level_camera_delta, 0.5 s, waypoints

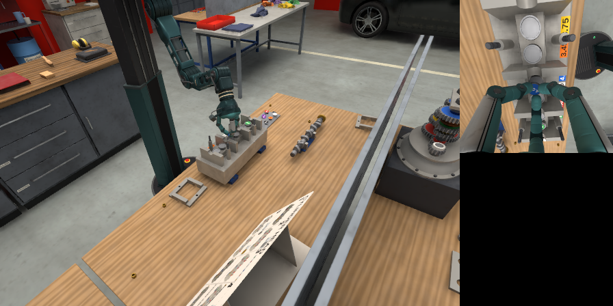R -37 631 880, 0 100 0, -32 0 95, 13, tips 0 -16 151, 11 6 150, -14 8 151. Base. Camera 799, -4 65 76, 100 6 0

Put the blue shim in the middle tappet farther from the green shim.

R500504501500500500487t500506497i492495495m508495495 B500500500
